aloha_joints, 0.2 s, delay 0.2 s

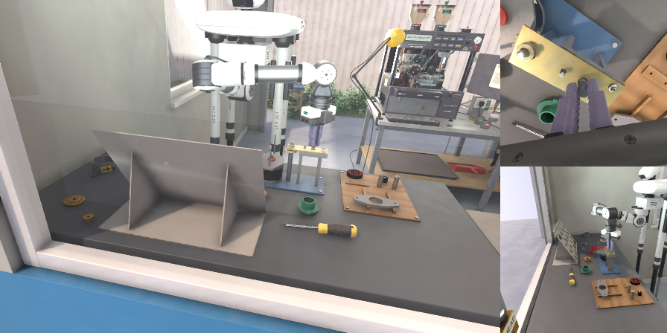R joints 9 105 -81 108 -73 93 54, 555 336 163, 0 0 -100, -72 69 0, 12. Torso joints 625. Base. Camera 1536 324 517, -89 -18 -43, -22 97 4
[0.165, 1.834, -1.415, 1.890, -1.273, 1.632, 0.949, 0.11, 0.625, 0.000, 0.000, 0.000]

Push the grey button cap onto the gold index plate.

[0.166, 1.822, -1.433, 1.898, -1.290, 1.618, 0.950, 0.00, 0.625, 0.000, 0.000, 0.000]
